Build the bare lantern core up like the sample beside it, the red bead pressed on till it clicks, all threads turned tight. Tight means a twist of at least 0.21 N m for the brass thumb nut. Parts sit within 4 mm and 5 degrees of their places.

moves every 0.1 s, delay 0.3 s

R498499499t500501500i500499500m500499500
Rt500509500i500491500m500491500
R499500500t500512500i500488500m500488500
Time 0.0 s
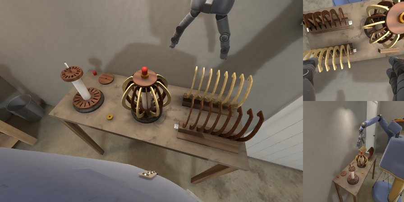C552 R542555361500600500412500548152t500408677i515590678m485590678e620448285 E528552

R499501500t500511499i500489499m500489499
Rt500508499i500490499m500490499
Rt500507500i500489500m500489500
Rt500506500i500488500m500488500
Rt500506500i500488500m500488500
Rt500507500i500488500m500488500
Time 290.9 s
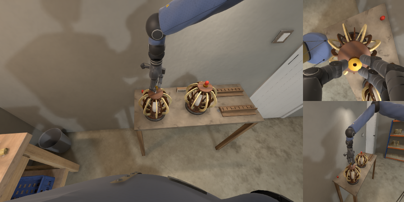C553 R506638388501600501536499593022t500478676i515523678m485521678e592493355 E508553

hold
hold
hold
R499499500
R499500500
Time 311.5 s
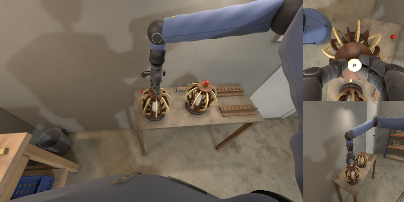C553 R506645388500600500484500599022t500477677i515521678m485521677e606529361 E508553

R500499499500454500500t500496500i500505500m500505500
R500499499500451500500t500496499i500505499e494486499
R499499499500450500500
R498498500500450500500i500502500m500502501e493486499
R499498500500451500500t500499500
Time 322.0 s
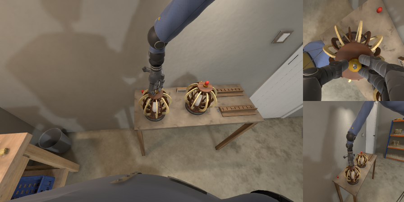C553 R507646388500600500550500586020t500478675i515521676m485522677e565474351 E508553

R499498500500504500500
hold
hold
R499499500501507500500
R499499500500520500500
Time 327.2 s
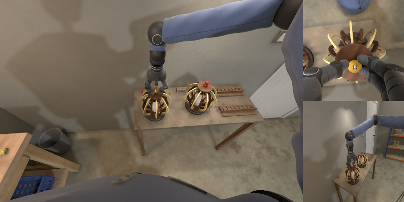C553 R507646388500600500401500511019t500479675i515517676m485523677e605526360 E508553

Rt500497500i500503500m500503500
Rt500497500i500504500m500503500
hold
Rm500501500
hold
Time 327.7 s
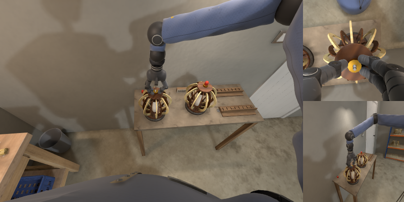C553 R507646388500600500401500511024t500476675i515520676m485525678e604523361 E508553

Re500495499
R499496499
R498489499e499488498
R498482499
R498477499t500499500i500503500
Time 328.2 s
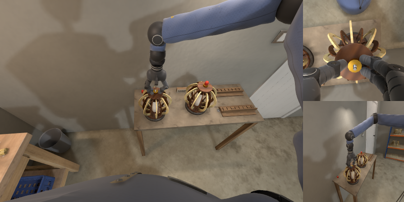C553 R507646388500600500401500511029t500474675i515523676m485527678e604522360 E508553

R498478500500499500500t500498501i500503501
R497484506500498500500i500504501
R495493514500497500500i500502501
R490503523500495499500
R486512532501493499500i500501501e477506509
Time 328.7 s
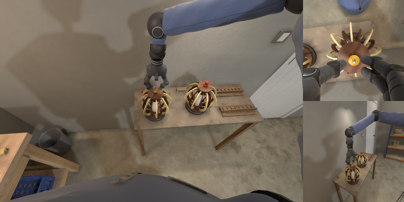C553 R507637388500600500400500510031t500473676i515525677m485527678e604515359 E508553

R482520539503491500500e472511511
R481525543505490500500e472515511
R481532542506490500500
R481537539506491500500
R482544533507492501500
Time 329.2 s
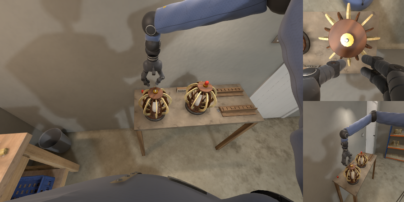C553 R501642404500600501400500498033t500472676i515527678m485527678e595516362 E508553

R483547529507492501500e477534509
R483550526507492501500e475534508
R481549526506492501500e474536507
R480549526505493501500e474539506
R480546527504495501500e471539504
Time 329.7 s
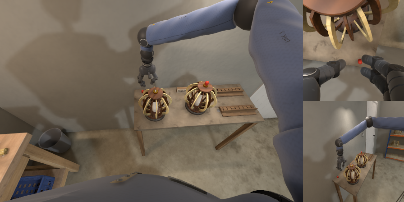C553 R492665423499600510402500482033t500472676i515527678m485527678e580530367 E508553

R483543523503496501500e471536502
R487535518
R493524512
R496519504502499500500
R499508502
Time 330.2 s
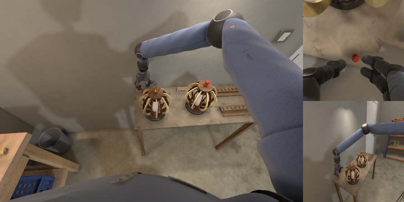C553 R483689436496599514404500472033t500472676i515527678m485527678e565548370 E508553

R499502499
hold
hold
R498505500i500499500
R497512501t500504499i500496499m500497500
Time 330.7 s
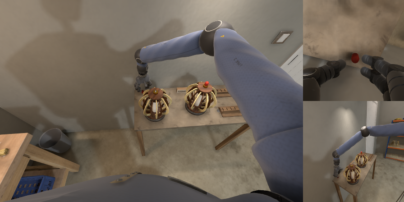C553 R482696439496599515404501472033t500472676i515527678m485527678e561555370 E508553

R497516501t500503500i500497500m500498500
R498515502t500506498i500495498m500496499
R498514501t500514496i500489497m500490497
R499511500t500502500i500498500m500499500
R499507500t500495502i500503501
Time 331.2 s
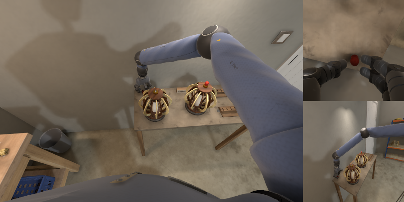C553 R482701440496599515404501471028t500475676i515524678m485525678e559559370 E508553

R499503500t500491503i500507502m500505502
R499501500i500504501
Rt500498501i500504502m500501501
Rt500505500i500498501m500496500
Rm500495500
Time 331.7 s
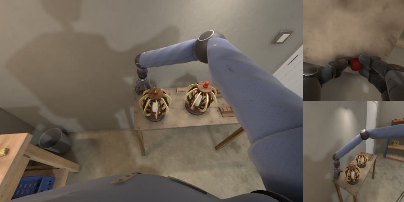C553 R481706441496599515404501472025t500475676i515522677m485524678e557563369 E508553

Rt500506500i500497501m500495500
Rt500505500i500496501m500495500
Rt500505500m500495500
R500501499t500502500i500495500m500495500
Rt500500499i500495500m500500499
Rt500506498i500496499m500495498
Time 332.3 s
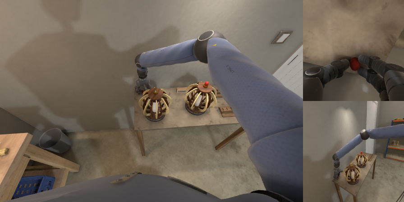C553 R481706441496599515404500471017t500480677i515520678m485519678e557563369 E508553

Rt500519492i500489495m500487494
Rt500529486i500480491m500478491
R500500499t500530484i500478490m500475489
R500497498m500475489
R500493498i500478490
